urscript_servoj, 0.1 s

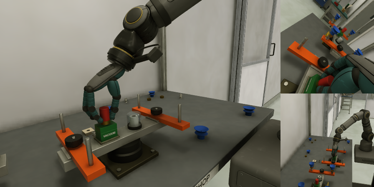R joints -41 16 0 104 36 34 -58, 367 360 119, -1 -1 -100, 27 96 -1, 14, tips 13 26 104, 18 51 105, 3 53 105. Torso joints 520. Base. Camera 58 506 247, 76 -61 -23, -63 -77 -6
servoj([-0.7123, 0.2710, 0.0065, 1.8188, 0.6203, 0.5959, -1.0195])
rq_move(211)
set_thumb([0.013, 0.026, 0.104])
set_index([0.018, 0.051, 0.105])
set_middle([0.003, 0.053, 0.105])
set_torso([0.520])
set_base([0.000, 0.000, 0.0000])

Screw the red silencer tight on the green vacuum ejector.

servoj([-1.0616, 0.2110, -0.2476, 1.9084, 0.1406, 0.3953, -0.1227])
rq_move(253)
set_thumb([0.015, 0.043, 0.098])
set_index([0.017, 0.041, 0.101])
set_middle([0.004, 0.046, 0.102])
set_base([0.000, 0.000, -0.0001])
